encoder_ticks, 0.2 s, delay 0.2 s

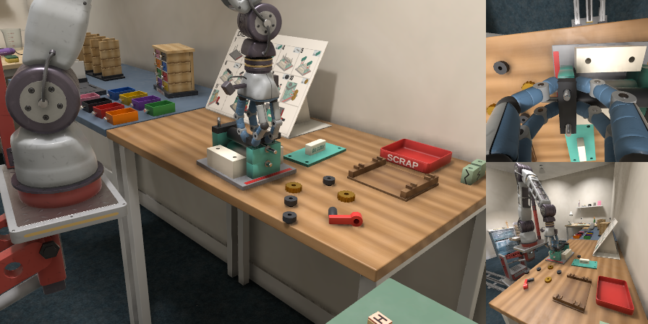R joints 12 18 125 0 38 -108, 709 -88 929, -1 0 -100, -11 99 0, 17, tips 19 -16 146, 18 17 146, -18 17 145, -18 -16 146. Torso joints 383. Base. Camera 182 -938 1279, 46 80 -38, 87 -50 0
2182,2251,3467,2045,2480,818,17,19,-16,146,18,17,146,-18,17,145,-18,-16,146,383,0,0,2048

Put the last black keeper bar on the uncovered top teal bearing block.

2182,2249,3466,2044,2482,819,17,19,-17,146,18,18,146,-18,18,145,-18,-16,147,383,0,0,2048
